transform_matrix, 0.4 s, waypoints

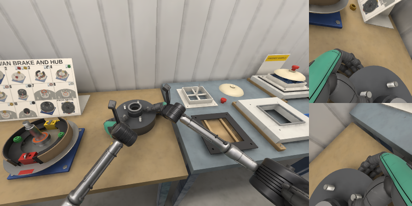R 629 -66 52, 46 75 -48, 67 -65 -36, 58, tips 14 11 124, 21 83 125, 4 86 125, -12 85 121, -28 79 109. L 570 89 52, 84 -27 -47, -10 -93 36, 58, tips 14 -10 124, 21 -81 125, 4 -85 125, -13 -83 121, -27 -78 109. Base. Head -8 32. Camera 150 -13 490, 76 -12 -64, -14 -99 2
right matrix: 0.580 0.669 0.465 0.629 0.150 -0.648 0.747 -0.066 0.801 -0.363 -0.476 0.052; gripper: 0.058; thumb: 0.014 0.011 0.124; index: 0.021 0.083 0.125; middle: 0.004 0.086 0.125; ring: -0.012 0.085 0.121; little: -0.028 0.079 0.109
left matrix: 0.532 -0.100 0.841 0.570 0.254 -0.928 -0.271 0.089 0.808 0.358 -0.468 0.052; gripper: 0.058; thumb: 0.014 -0.010 0.124; index: 0.021 -0.081 0.125; middle: 0.004 -0.085 0.125; ring: -0.013 -0.083 0.121; little: -0.027 -0.078 0.109
base: 0.000 0.000 0.000
head: -0.145 0.554

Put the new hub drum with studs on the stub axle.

right matrix: 0.610 0.669 0.424 0.626 0.112 -0.602 0.790 -0.063 0.784 -0.435 -0.443 0.051; gripper: 0.043; thumb: 0.019 0.057 0.111; index: 0.020 0.055 0.120; middle: 0.005 0.069 0.122; ring: -0.012 0.078 0.121
left matrix: 0.524 -0.121 0.843 0.571 0.302 -0.899 -0.317 0.083 0.796 0.421 -0.434 0.053; gripper: 0.043; thumb: 0.019 -0.055 0.111; index: 0.020 -0.053 0.119; middle: 0.004 -0.068 0.122; ring: -0.013 -0.075 0.121; little: -0.027 -0.077 0.109
